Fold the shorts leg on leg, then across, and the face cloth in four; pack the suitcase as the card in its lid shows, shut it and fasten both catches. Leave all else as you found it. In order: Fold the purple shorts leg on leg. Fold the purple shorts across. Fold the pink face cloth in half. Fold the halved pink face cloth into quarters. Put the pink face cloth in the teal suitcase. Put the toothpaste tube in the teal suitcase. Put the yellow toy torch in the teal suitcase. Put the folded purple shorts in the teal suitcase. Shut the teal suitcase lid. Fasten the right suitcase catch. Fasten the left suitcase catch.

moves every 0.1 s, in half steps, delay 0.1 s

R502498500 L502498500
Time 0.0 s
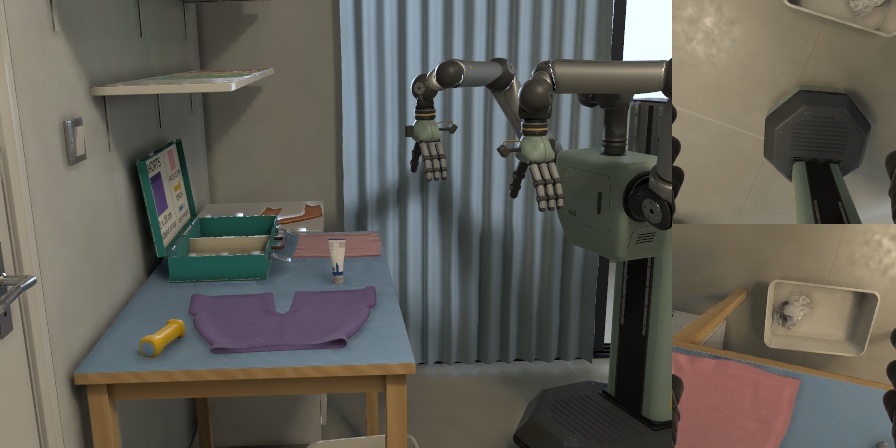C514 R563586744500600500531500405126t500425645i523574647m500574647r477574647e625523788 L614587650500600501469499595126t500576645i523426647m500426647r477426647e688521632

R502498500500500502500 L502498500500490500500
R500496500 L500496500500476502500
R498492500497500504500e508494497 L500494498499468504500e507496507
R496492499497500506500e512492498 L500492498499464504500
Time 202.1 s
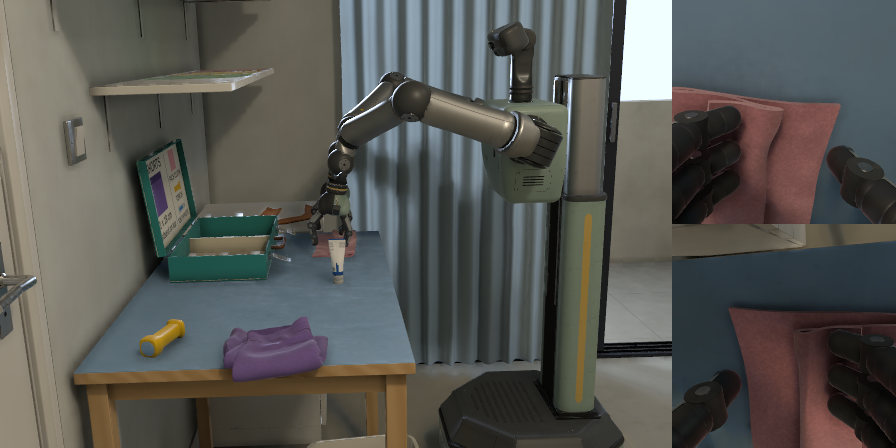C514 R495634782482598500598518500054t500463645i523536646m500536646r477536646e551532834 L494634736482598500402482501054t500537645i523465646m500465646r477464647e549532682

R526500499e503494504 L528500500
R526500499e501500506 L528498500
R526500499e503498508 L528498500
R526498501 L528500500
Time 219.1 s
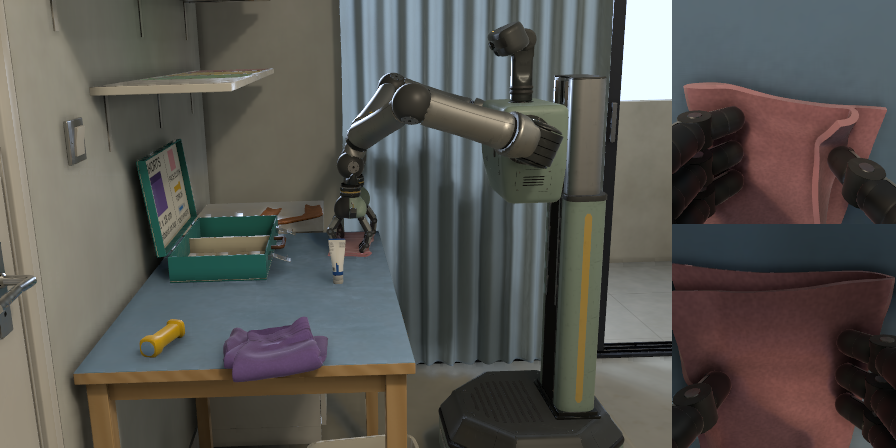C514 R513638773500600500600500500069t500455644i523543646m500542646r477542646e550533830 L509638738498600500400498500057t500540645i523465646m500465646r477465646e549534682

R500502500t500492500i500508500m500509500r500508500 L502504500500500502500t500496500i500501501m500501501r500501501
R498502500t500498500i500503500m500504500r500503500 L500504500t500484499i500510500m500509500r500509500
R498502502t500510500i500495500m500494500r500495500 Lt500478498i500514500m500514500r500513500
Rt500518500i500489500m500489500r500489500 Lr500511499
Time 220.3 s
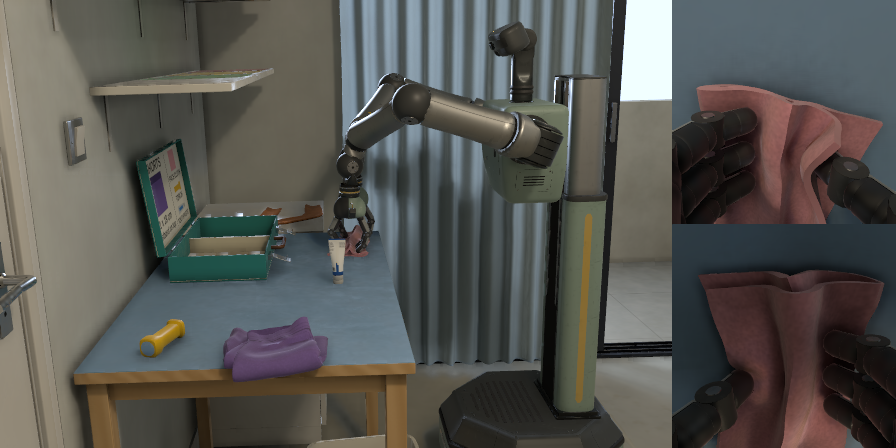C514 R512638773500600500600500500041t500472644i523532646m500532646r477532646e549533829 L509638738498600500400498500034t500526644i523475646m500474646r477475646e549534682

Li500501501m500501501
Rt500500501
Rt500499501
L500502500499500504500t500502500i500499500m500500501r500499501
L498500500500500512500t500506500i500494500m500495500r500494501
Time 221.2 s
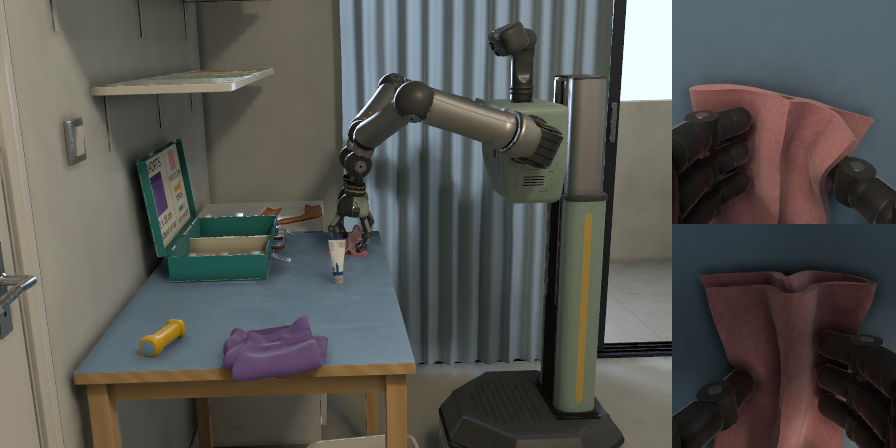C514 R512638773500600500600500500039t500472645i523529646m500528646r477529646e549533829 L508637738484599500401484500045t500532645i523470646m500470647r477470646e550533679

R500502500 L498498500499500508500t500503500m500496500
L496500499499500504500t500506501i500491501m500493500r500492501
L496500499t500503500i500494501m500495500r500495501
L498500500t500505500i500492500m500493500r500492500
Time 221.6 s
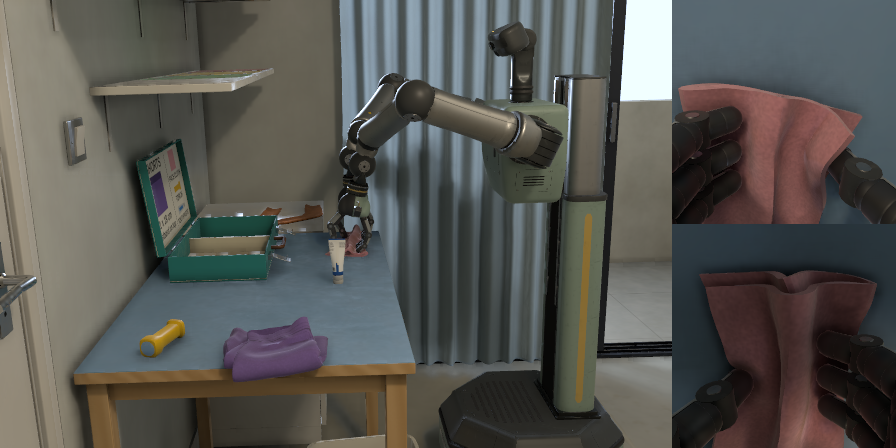C514 R512638773500600500600500500039t500471645i523529646m500528646r477529646e549533829 L507636738479598500402479500054t500536645i523465646m500464646r477464646e550532679

L498502500t500503500i500494500m500495500r500494500
L498502500t500505500i500491500m500492500r500491500
L498500500t500503500i500494500m500495500r500494500
L498500500t500506500i500491500m500492500r500491500
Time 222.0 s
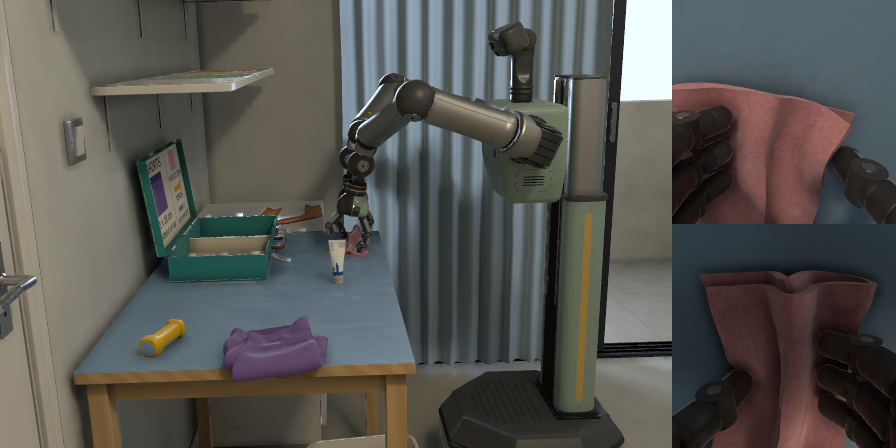C514 R512638773500600500600500500039t500471645i523529646m500528646r477529646e549533829 L506636738479598500402479500064t500540645i523459646m500458646r477458647e550532679

L498502500t500508500i500488500m500490500r500489500
Lt500511500i500485500m500487500r500486499
Lt500510500i500484499m500486499r500485499
Li500487499m500489499r500487499
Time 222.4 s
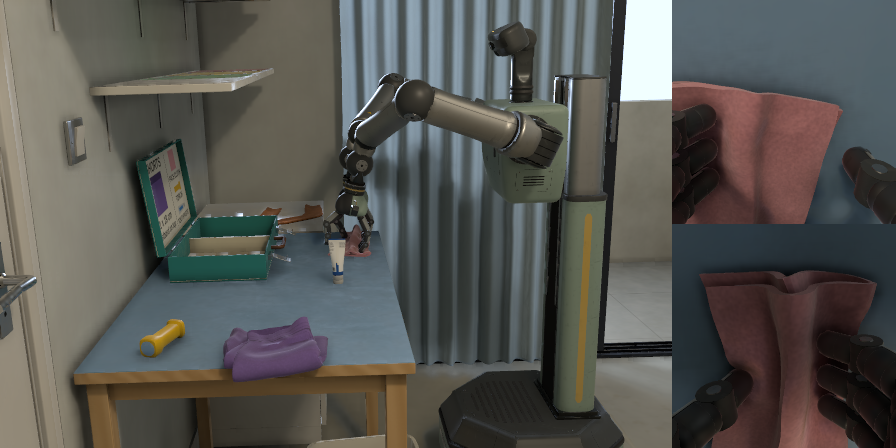C514 R512638773500600500600500500039t500471645i523529646m500528646r477529646e549533829 L505635738480598500402480500084t500549645i523448647m500448646r477448646e550532679

Lt500504500
Lr500496499
Li500497500m500499501r500499500
Rt500497500i500501500m500502500r500501500 Li500499500m500501501r500501500
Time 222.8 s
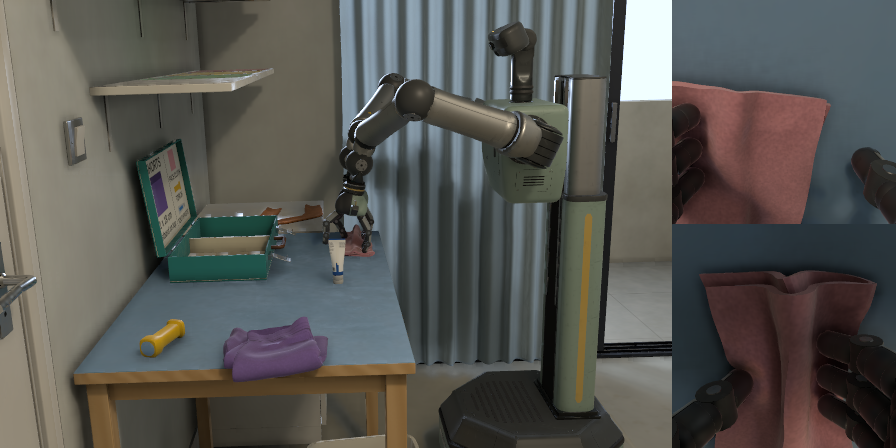C514 R512638773500600500600500500039t500471645i523529646m500528646r477529646e549533829 L505635738480598500402480500096t500553645i523440646m500440646r477440646e550532679

Rt500492501i500507501m500507501r500507501 Li500501500m500503501r500502500
R500500500t500488500i500511500m500512500r500511500 Li500502500m500504501r500503501
Rt500488500i500511500m500512500r500511500 Li500502500m500505501r500503501
Rt500491500i500510500m500510500r500510500 Li500503501m500505501r500504501
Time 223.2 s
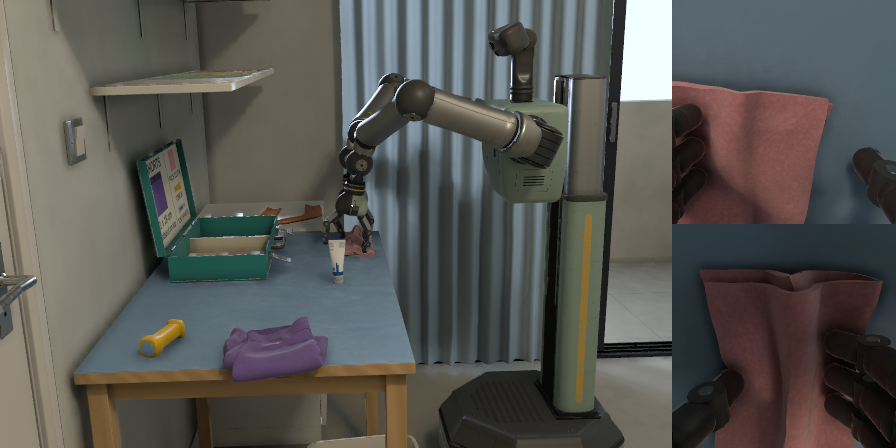C514 R512638773500600500600500500054t500463645i523535646m500535647r477535646e549533829 L505635738480598500402480500095t500554645i523442646m500442646r477442646e550532679

Rt500495500i500507500m500507500r500507500 Li500503501m500506501r500504501
Rt500498500i500505500m500505500r500506500 Li500504501m500506501r500505501
Rt500499500i500504500m500504500 Li500505500m500506500r500505500
Rt500497500i500506500m500506500r500506500 Lm500506500
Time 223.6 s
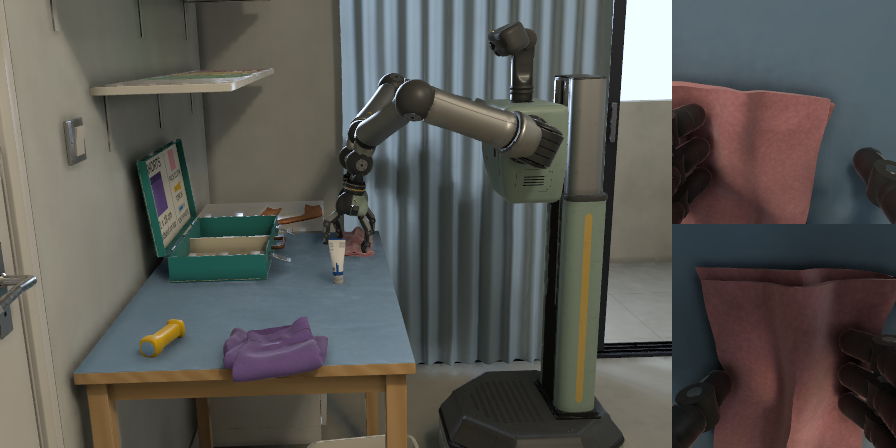C514 R512638773500600500600500500068t500457645i523543646m500543646r477543646e549533829 L505635738481598500402481500091t500554645i523444646m500445647r477445647e550532679

Li500504500r500503500
L500504500r500502500
Rt500497500i500503500m500503500r500503500
Rt500496500i500505500m500505500r500505500 Li500502501
R502500500t500496500m500504500 Lm500502500
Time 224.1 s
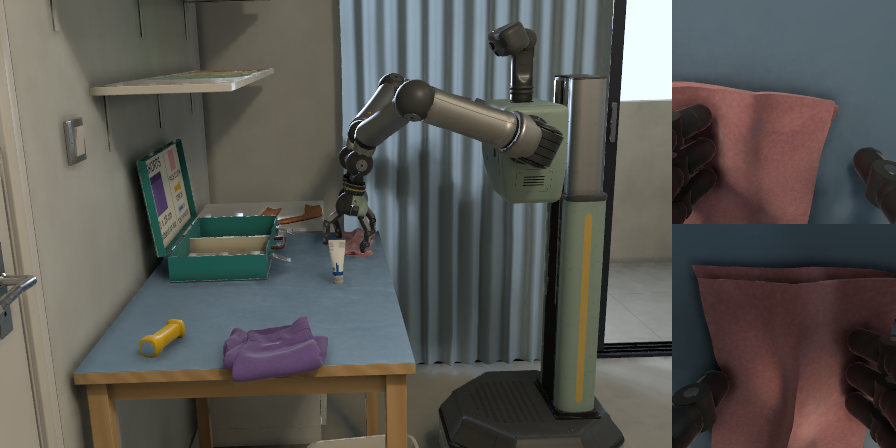C514 R512638773500600500600500500076t500454645i523548646m500548646r477548646e549533829 L505635738480598500402480500088t500554645i523448646m500448646r477448646e550532679

Rr500503500 Lr500501501
Ri500501501m500501500 Lm500501500
Ri500500501r500500501 Lr500500501
Rt500503500i500498500m500499500r500499500 Li500501501
Rt500509500i500495500m500495500r500495500 Lm500500501
R502500500t500515499i500491500m500492500r500492500
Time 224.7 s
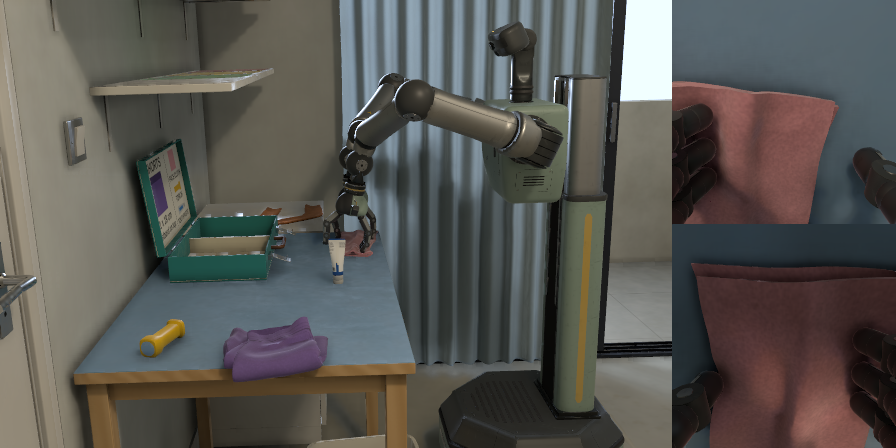C514 R512638773500600500600500500081t500452645i523551647m500551646r477551647e549533829 L505635738480598500402480500088t500554645i523448647m500448646r477448647e550532679

Rt500515498m500492500r500491500
Rt500509499i500494500r500494500
Rt500507499i500492500m500492500r500492500 Li500501500r500499500
R500494500t500503500i500492500m500493500r500493500 L500500500i500501500m500499500e499498504
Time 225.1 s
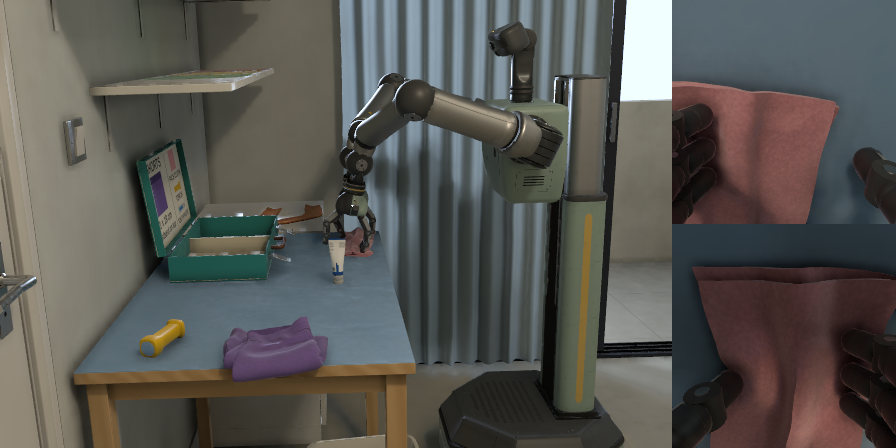C514 R512638773500600500600500500059t500466644i523543647m500543646r477543646e549533829 L505635738480598500402480500088t500554645i523448647m500448647r477448647e550532679

R500482500500502500500m500494500 L500488498500500500500i500500499e504488503
R502474500500504500500i500495500m500496500r500496500 L502476498500500498500i500500499
R502472500500506502500m500497500r500497500 L503466496500500498500i500499500
R502474498500510502500t500493501i500501500m500501500r500501500 L505464493501500496500
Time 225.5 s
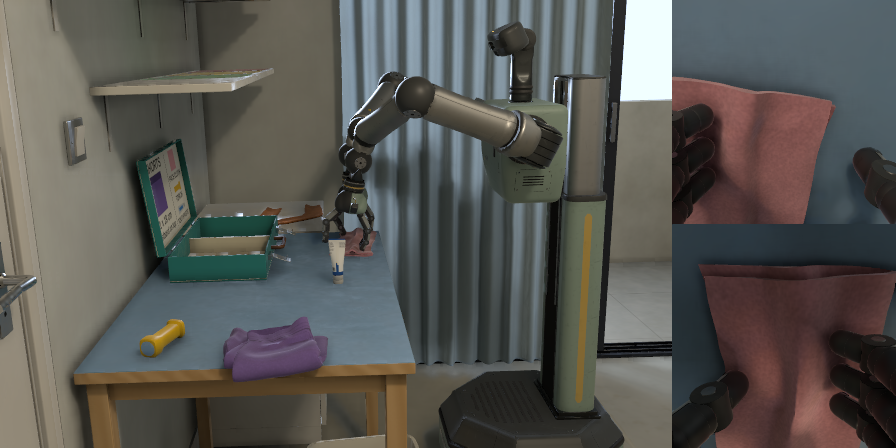C514 R512635773500600500600500498050t500468644i523536647m500537646r477537646e550531830 L505633738481598500402481500089t500554645i523448646m500448647r477447647e551530679

R502480498500512500500t500489501i500506500m500505500r500505500 L508464489501500496500
R502488498502508500500t500487501i500509500m500509500r500509500 L505478491
R502496500502504500500t500487500i500511500m500510500r500510500
L502498500
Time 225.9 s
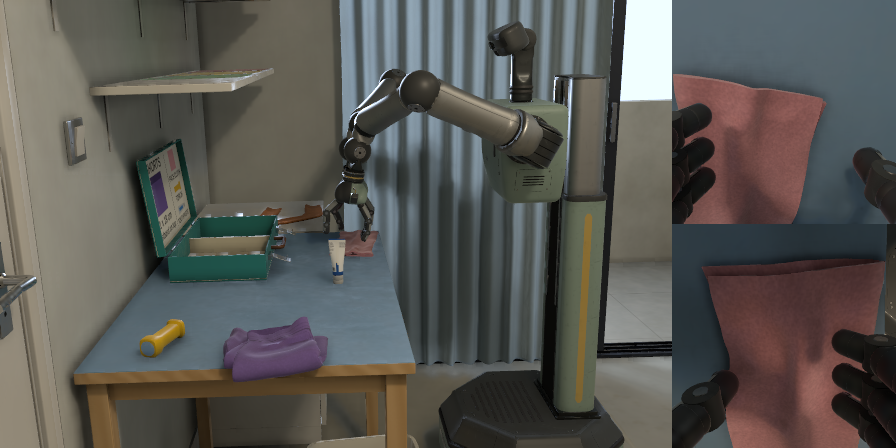C514 R512631773500600500600501491066t500458645i523541647m500542646r477542647e551529830 L506626736484599500401484500089t500554645i523447647m500448647r477447647e553526677

R502498500 L502498500
Rt500501500i500498500m500498500r500498500
R502496498500506500500t500503500i500499500m500498500r500499500 L505494495
R503496496500516500500t500508500i500497500m500496500r500496500 L508486489500500498500
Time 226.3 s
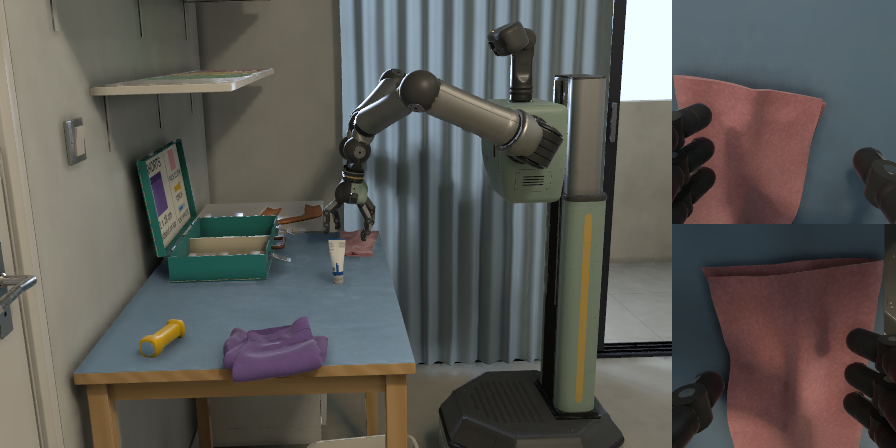C514 R512631773500600501600500491076t500452645i523547647m500546646r477546647e551529830 L506626736484599500401484500089t500554645i523447647m500448647r477447647e553526677

R503494494500522500500t500501500m500499500r500499500 L508482483
R503494494500524500500i500499500 L509480479500500498500
R501494494500526500500 L511478479499500496500
R501494494500528500500t500498500m500501500r500501500 L513476478499500496500
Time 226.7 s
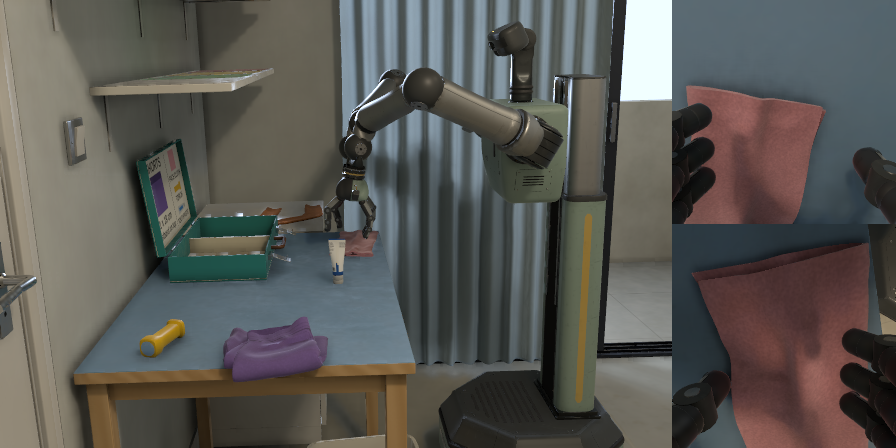C514 R512630772500600500597500474070t500455645i523544647m500544646r477544647e550530830 L508623732485599501401485500089t500554645i523447647m500448647r477447647e556524673

R503496494500530500500 L513476476501500496500
R503496492500532500500i500501500 L516476474501500496500
R501496490500534500500t500499500m500501500 L514474474499500496500
R503496490500534500500t500499500r500501500 L514474474499500496500
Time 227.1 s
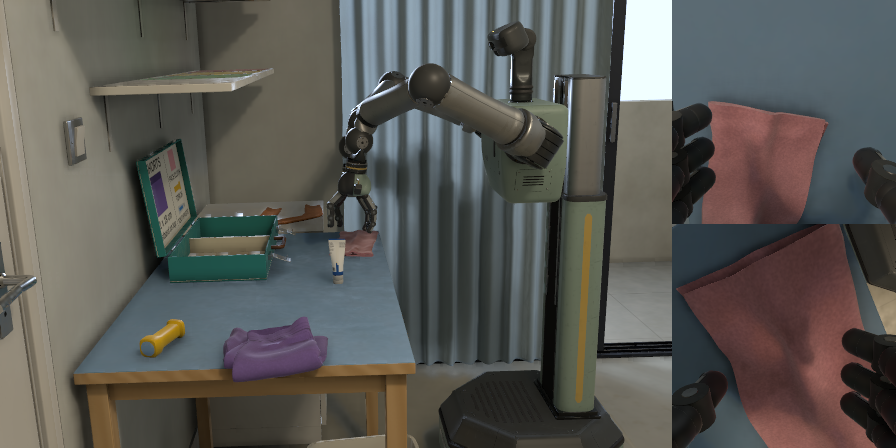C514 R512629770500600500589500455072t500454645i523545647m500544646r477544647e550531829 L510618727488599500401488500089t500554645i523447647m500448647r477447647e558522669

R503498492500536500500m500501500 L516476472499500496500
R501498490500536500500t500499500i500501500m500501500r500501500 L518476470501500496500
R503498490500536500500r500501500 L518474470501500496500
R504500488500536500500t500499500m500501500e497504490 L516474470499500496500
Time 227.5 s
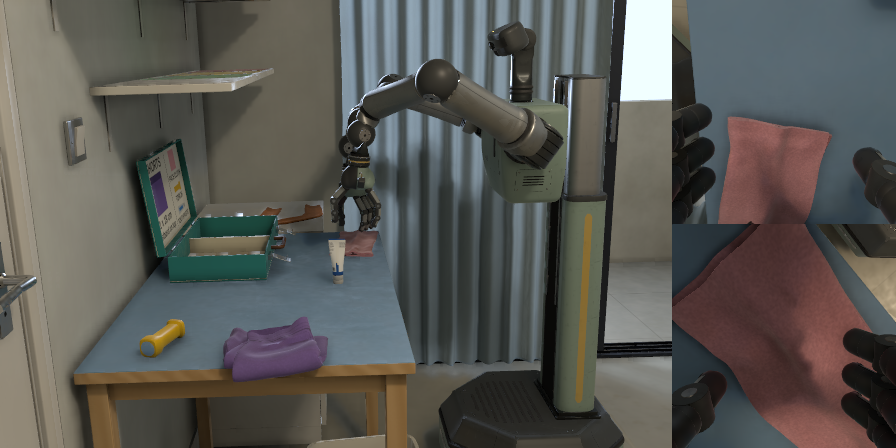C514 R512629768500600500574500433073t500454645i523545647m500545646r477545647e549534828 L513613721491600500400491500089t500554645i523447647m500448647r477447647e562520664

R502502488500536502500t500499500m500501500r500501500e500496486 L518476472499500494500
R501502490500536502500t500498500i500501500m500501500r500501500e500492482 L518476472
R503504490500534500500m500501500e498500486 L518478472501500496500
R504504488500536500500i500501500m500501500r500501500 L518480474501500496500
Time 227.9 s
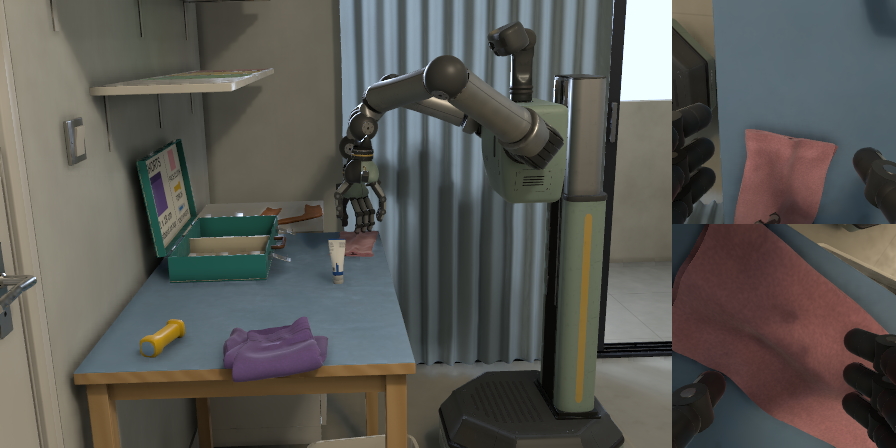C514 R512629765500600500551500414075t500452645i523546647m500546646r477546647e549533825 L517607714494600500400494500089t500554645i523447647m500448647r477447647e567517657

R504506488500536500500i500501500m500501500r500501500 L517480476499500496500
R503508490500534500500t500499500i500501500m500501500 L517480476499500496500
R503510490500532500500i500501500m500501500r500501500 L517482478499500496500
R503510490500530500500t500499500i500501500m500501500r500501500 L515484480501500496500e513490494
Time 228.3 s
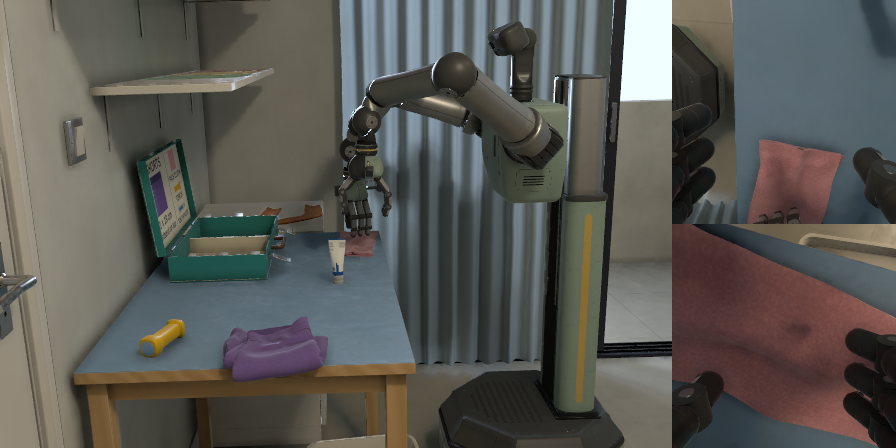C514 R512631763500600500529500404077t500452645i523547647m500546646r477546647e548535824 L520604709497600500400497500089t500554645i523447647m500448647r477447647e570516654

R503510490500530500500t500499500i500501500m500501500e498504486 L513486480501500496500e515488496
R501508490500528500500i500501500m500501500r500501500e500494482 L512488483e512488498
R503508490500526500500t500499500i500501500m500501500r500502500e500500486 L509492491e506492501
R503508492500524500500t500499500m500501500e497510490
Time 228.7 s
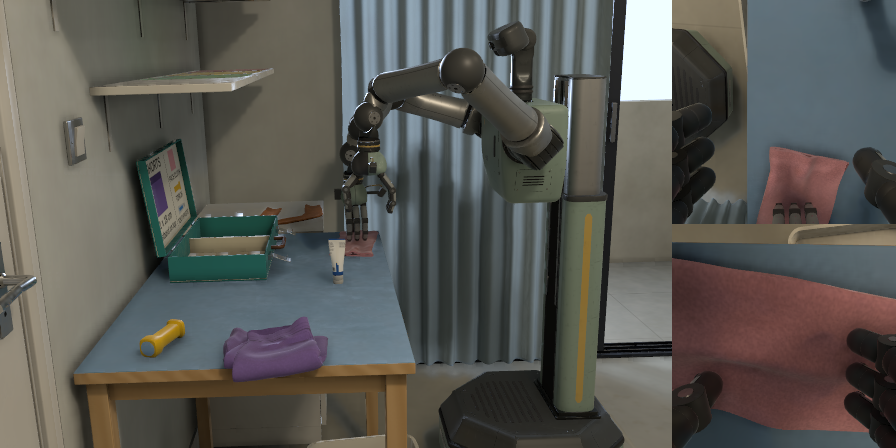C514 R513633761500600500507500400078t500451645i523547647m500547646r477547647e547536821 L522601704500600500400500500089t500554645i523447647m500448647r477447647e574514652

R503510494500522500500i500501500m500501500e497512494
R501508494500518502500t500499500m500501500
R503504496500512502500
hold
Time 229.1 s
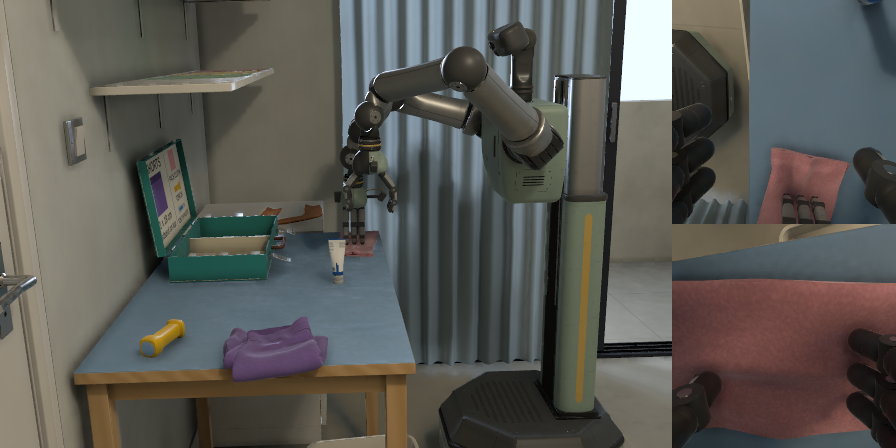C514 R513635759500600500490500400080t500450645i523548647m500548646r477549647e546538819 L522601704500600500400500500089t500554645i523447647m500448647r477447647e575513652

R502498500
hold
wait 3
R501498504 L504498503
hold
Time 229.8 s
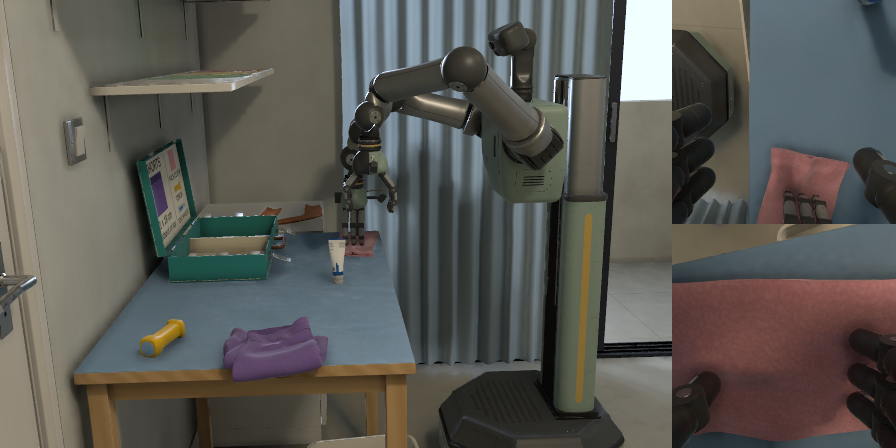C514 R513636758500600500488500401080t500450645i523548647m500548646r477549647e546538819 L522601704500600500400500500089t500554645i523447647m500448647r477447647e574513652

hold
L502498502
hold
R504500501
R504504501
hold
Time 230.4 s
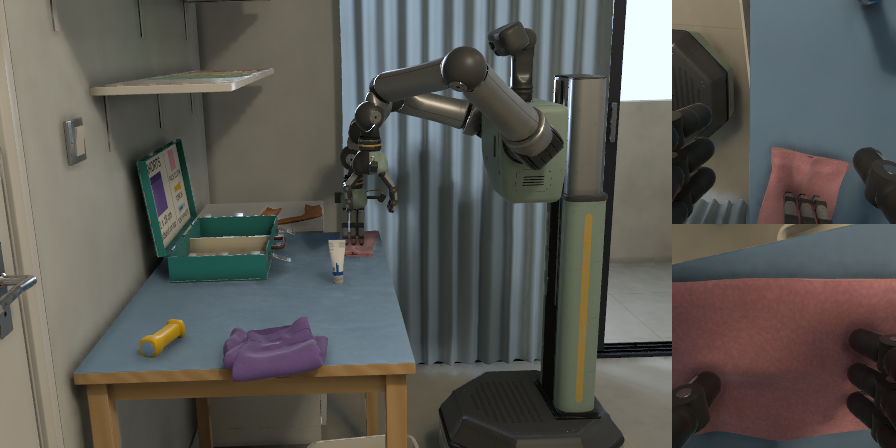C514 R513636759500600500488500401080t500450645i523548647m500548646r477549647e546538819 L523601704500600500400500500089t500554645i523447647m500448647r477447647e574513652

R502502502
hold
hold
hold
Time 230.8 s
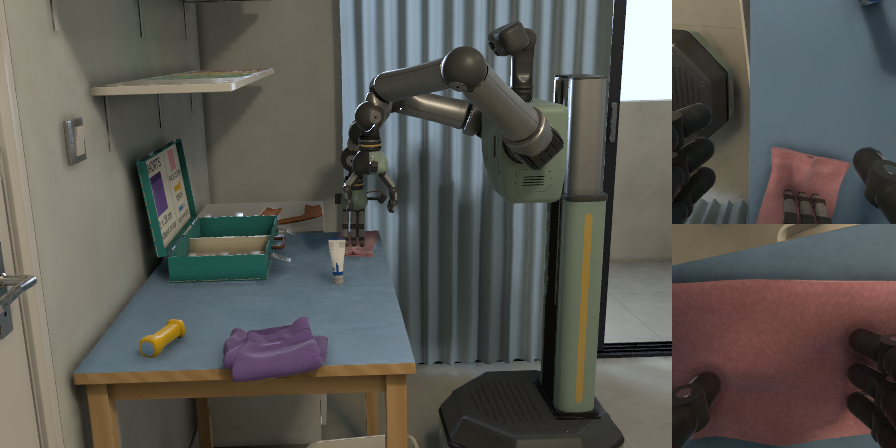C514 R513637758500600500488500401080t500450645i523548647m500548646r477549647e546539819 L523601704500600500400500500089t500554645i523447647m500448647r477447647e574513652

R502500502
R502502502
R502502502
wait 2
R502502500
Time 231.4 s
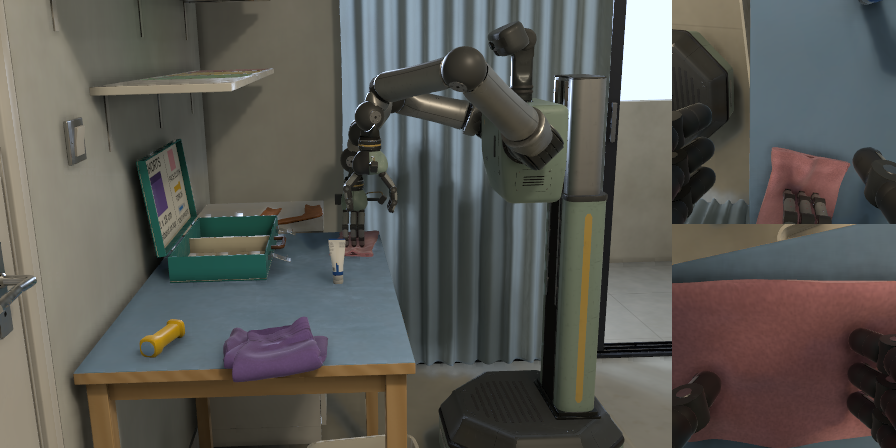C514 R513637759500600500488500401080t500450645i523548647m500548646r477549647e546539819 L523601704500600500400500500089t500554645i523447647m500448647r477447647e574513652

R502504500
R502504502
Ri500501500
Rm500501500
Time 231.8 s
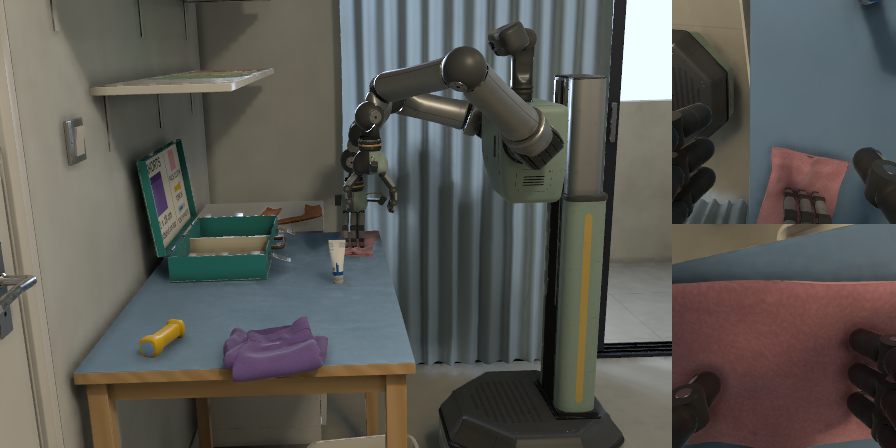C514 R513638759500600500488500401081t500450645i523548647m500549646r477549647e546540820 L523601704500600500400500500089t500554645i523447647m500448647r477447647e574513652

Rt500499500
hold
R502504502
R502506502
hold
Rt500499500i500501499
hold
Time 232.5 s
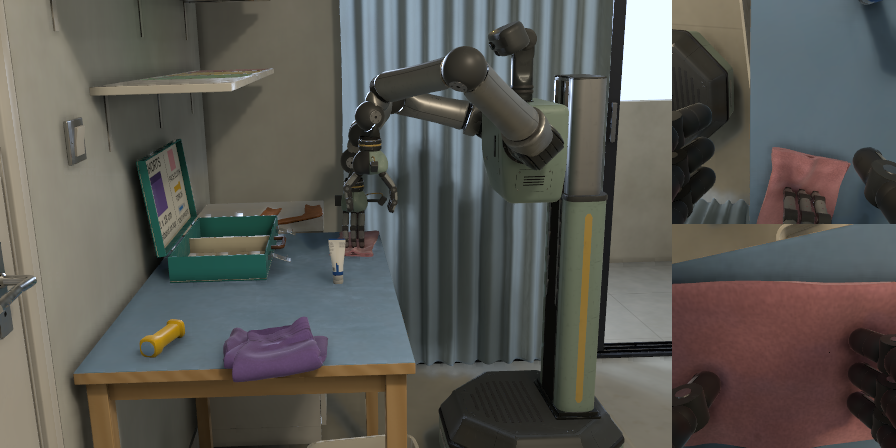C514 R513638759500600500488500401081t500450645i523549646m500549646r477549647e546540820 L523601704500600500400500500089t500554645i523447647m500448647r477447647e574513652

hold
Rm500501501
R502502502t500501500i500498501m500498501r500498500
Rt500504500i500497501m500498500
Rt500510500i500494501m500495500r500495500
Rt500516499i500491500m500492499r500492500
Rt500516499i500491500m500491500r500491500
Rt500515499i500489500m500490500r500490500
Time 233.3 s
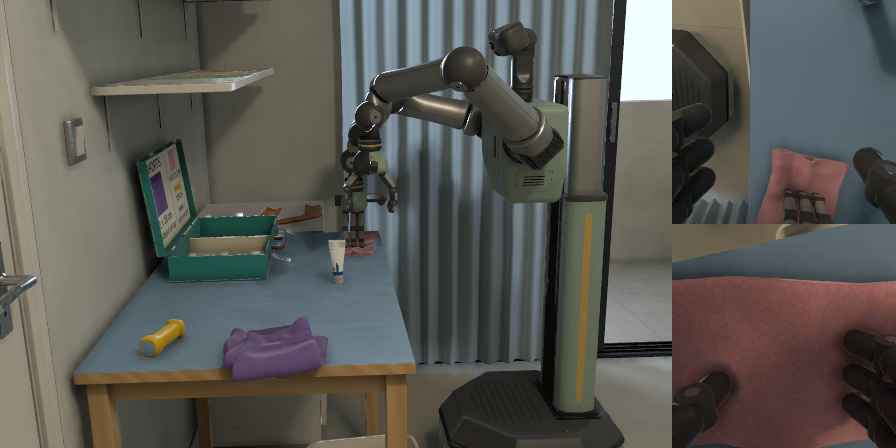C514 R513638758500600500488500401066t500459645i523543646m500544646r477544646e546540820 L523601704500600500400500500089t500554645i523447647m500448647r477447647e574513652

Rt500509499i500491500m500492500r500492500
Rt500502500i500495500m500496500r500496500
Rt500494501i500502500m500501500r500501500
Rt500489501i500505500m500504500r500504500
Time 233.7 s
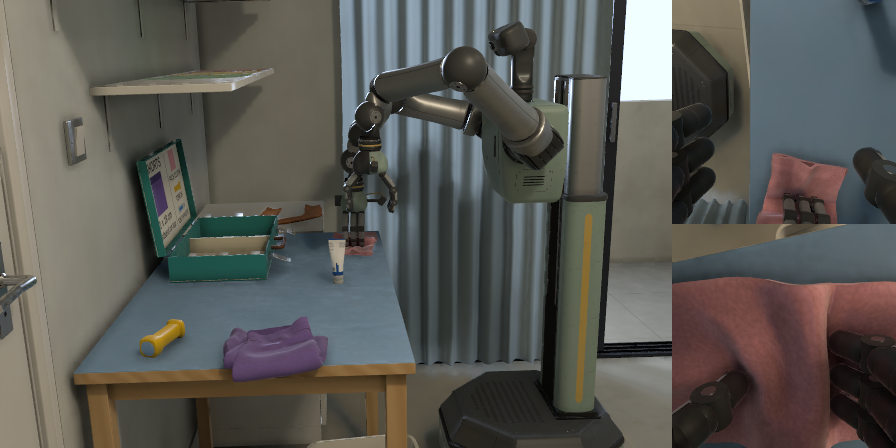C514 R513638758499600500488500401051t500468644i523536646m500537646r477537646e546540820 L523601704500600500400500500089t500554645i523447647m500448647r477447647e574513652

Rt500489501i500505500m500505500r500504500
Rt500490500i500505500r500504500
Rt500492500i500505501m500504501r500504501
hold
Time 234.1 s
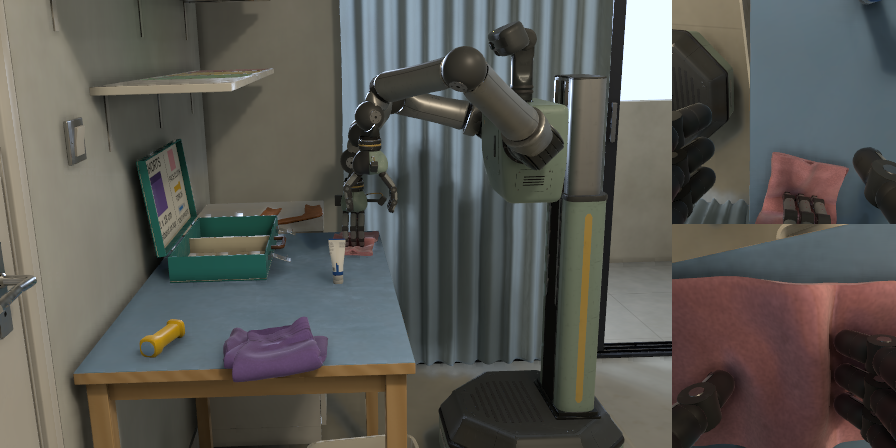C514 R513638759500600500488500401065t500458645i523540646m500540646r477540646e546540820 L523601704500600500400500500089t500554645i523447647m500448647r477447647e574513652

Rt500501500i500499500m500499500r500499500
Rt500504500
Rt500511499i500494499m500495499r500495499
Rt500517498i500492499m500492499r500492499
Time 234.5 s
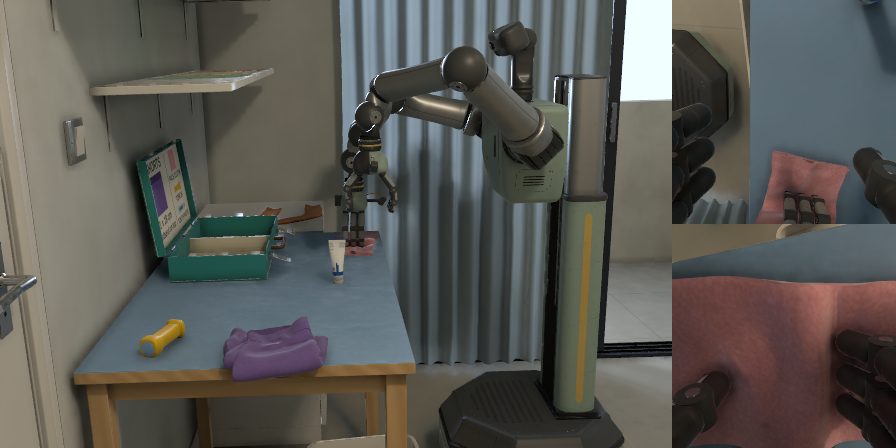C514 R513638758499600500488500401066t500457645i523540646m500540646r477541646e546540820 L523601704500600500400500500089t500554645i523447647m500448647r477447647e574513652

R504502503t500517498i500491500m500491500r500491500
Rt500514498i500490500m500490500r500490500
Ri500491500m500491500r500491500
Rt500504500
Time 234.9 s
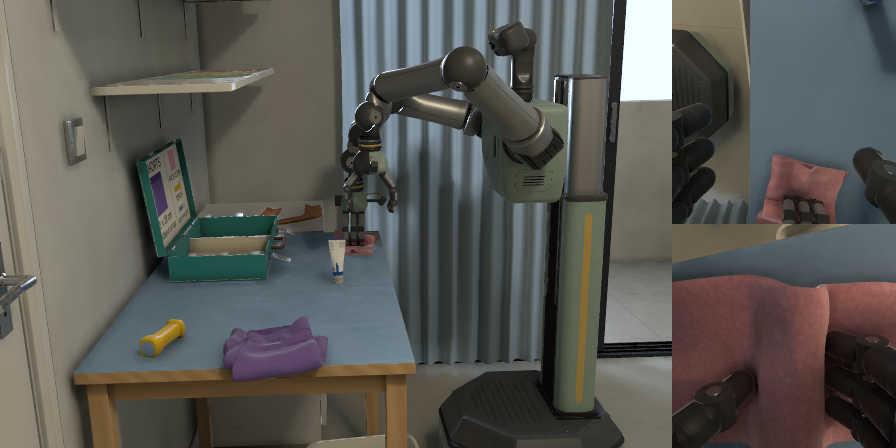C514 R513638758500600500488500401039t500474643i523531646m500531646r477531646e546540820 L523601704500600500400500500089t500554645i523447647m500448647r477447647e574513652

Ri500495500m500495500r500495500
Rt500499501i500499500m500499500r500499500
Rt500495502i500502501m500502501r500502501
Rt500492502i500504501m500504501r500504501
Ri500505501m500504501r500504501
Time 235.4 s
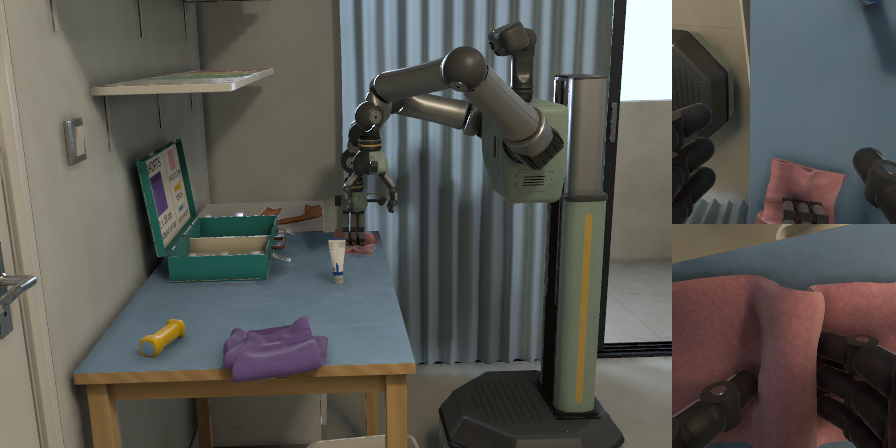C514 R513638758500600500488500401036t500474644i523527646m500527646r477527646e546540820 L523601704500600500400500500089t500554645i523447647m500448647r477447647e574513652

Rt500493501m500505501r500505501
Rt500494500i500504500
Rt500495500i500504500m500504500r500504500
Rt500501500i500500501m500499500r500499500
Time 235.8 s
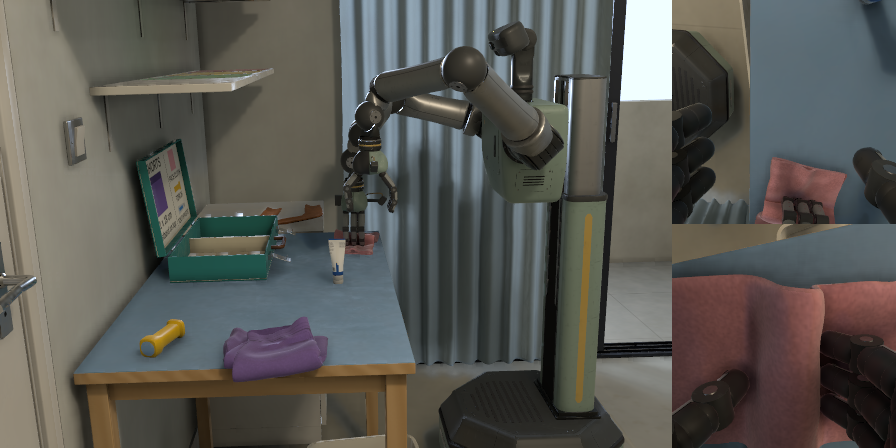C514 R513638759500600500488500401044t500468645i523530646m500530647r477530647e546540820 L523601704500600500400500500089t500554645i523447647m500448647r477447647e574513652

Rt500506499i500497500m500497499r500497499
Rt500512498i500494499m500494499r500494499
Rt500516496i500492498m500492498r500492498
Rt500514497i500492499m500492499r500492499
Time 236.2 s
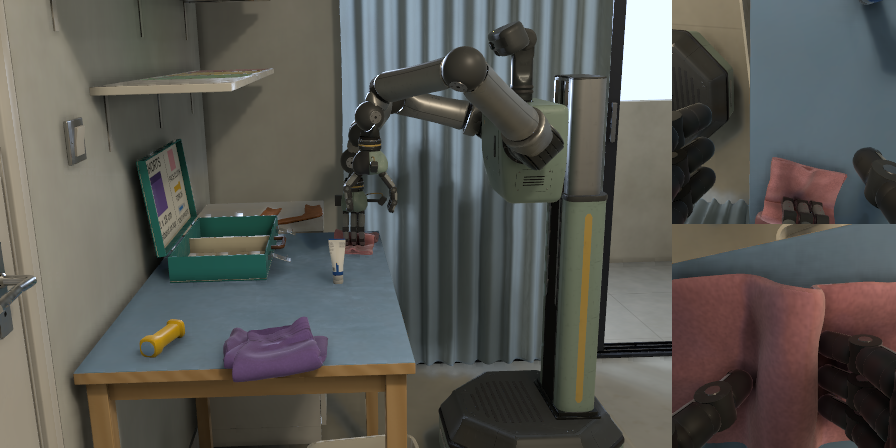C514 R513638758500600500488500401037t500473644i523527646m500527646r477527646e546540820 L523601704500600500400500500089t500554645i523447647m500448647r477447647e574513652

Rt500511497i500493499m500492499r500493499
Rt500508499i500494500m500493500r500493500
Rt500507499i500494500m500494500r500494500
Ri500495500m500495500r500495500
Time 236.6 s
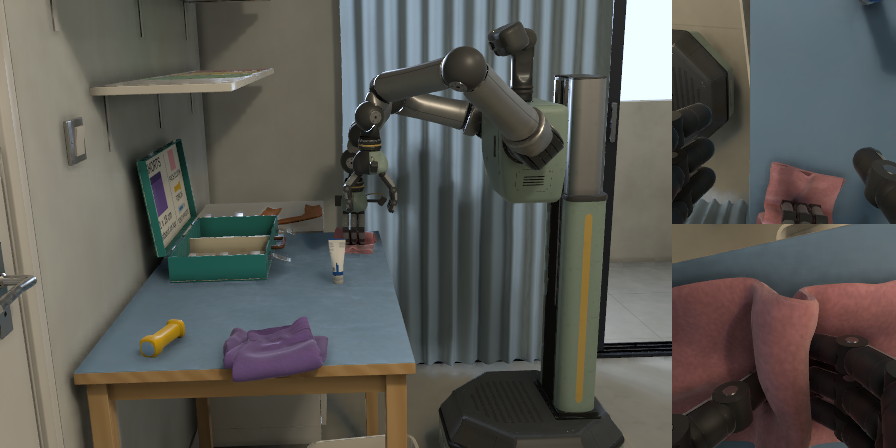C514 R513638758500600500488500401015t500485641i523519645m500519645r477518645e546540819 L523601704500600500400500500089t500554645i523447647m500448647r477447647e574513652

Rt500505499i500495499m500494499r500495499
Rt500505499i500495499r500495499
Rt500506498i500495499m500494499r500495499
Rt500507498m500494499r500495499
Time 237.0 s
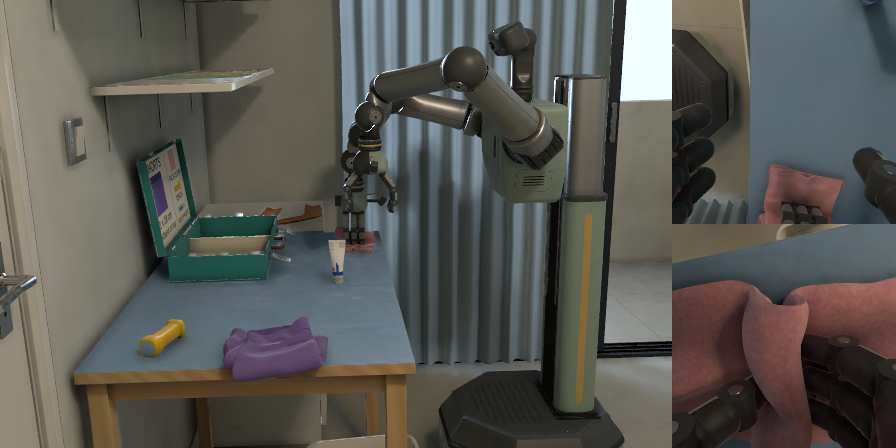C514 R513638758500600500488500401012t500487642i523515645m500517645r477515645e546540819 L523601704500600500400500500089t500554645i523447647m500448647r477447647e574513652

Ri500496500m500493499
Rt500507498r500496500
Ri500496499m500493498r500496499
Rt500508497i500496499m500493498r500495499
Ri500496499m500492498
Rt500508497i500496499r500495499
hold
Rt500509497i500496499
Rm500492498
Rr500495499
Ri500496499
Rt500510496m500491497
Ri500495499r500495498
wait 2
Rr500495498
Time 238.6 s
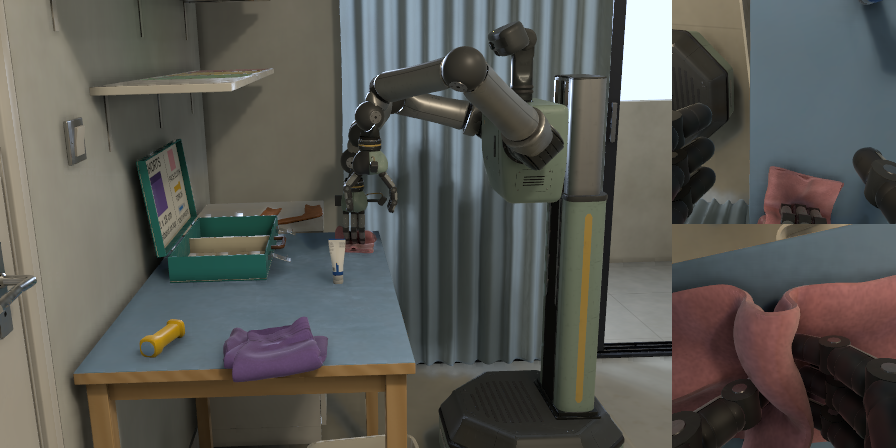C514 R513638758500600500488500401009t500488643i523511645m500515646r477511645e546540819 L523601704500600500400500500089t500554645i523447647m500448647r477447647e574513652

R502498502
R502488502
R502478502
R502472502m500491497
R502468502
